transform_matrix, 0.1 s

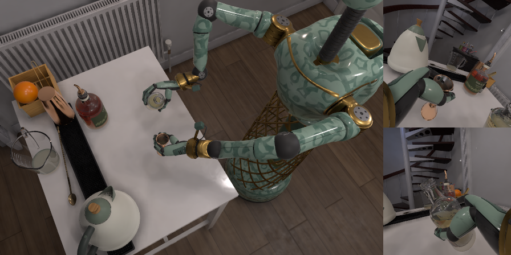R 523 -224 98, 74 44 -51, 64 -68 35, 40, tips 12 14 103, 18 65 104, 4 68 105. L 563 -95 132, 16 -91 -37, -98 -20 7, 0, tips 12 -32 104, 17 -48 104, 3 -43 104. Camera 679 300 1084, -22 -36 -91, -88 48 2
right matrix: 0.188 0.643 0.742 0.523 0.589 -0.678 0.438 -0.224 0.786 0.355 -0.507 0.098; gripper: 0.040; thumb: 0.012 0.014 0.103; index: 0.018 0.065 0.104; middle: 0.004 0.068 0.105
left matrix: 0.135 -0.977 0.162 0.563 -0.356 -0.201 -0.913 -0.095 0.925 0.066 -0.375 0.132; gripper: 0.000; thumb: 0.012 -0.032 0.104; index: 0.017 -0.048 0.104; middle: 0.003 -0.043 0.104

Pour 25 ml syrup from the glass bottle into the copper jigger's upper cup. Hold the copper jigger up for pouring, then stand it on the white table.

right matrix: 0.189 0.659 0.728 0.522 0.468 -0.712 0.523 -0.231 0.863 0.243 -0.443 0.093; gripper: 0.025; thumb: 0.017 0.053 0.090; index: 0.017 0.040 0.097; middle: 0.004 0.054 0.101
left matrix: 0.155 -0.965 0.210 0.574 -0.349 -0.252 -0.902 -0.088 0.924 0.067 -0.376 0.125; thumb: 0.013 -0.039 0.102; index: 0.018 -0.044 0.103; middle: 0.004 -0.043 0.104
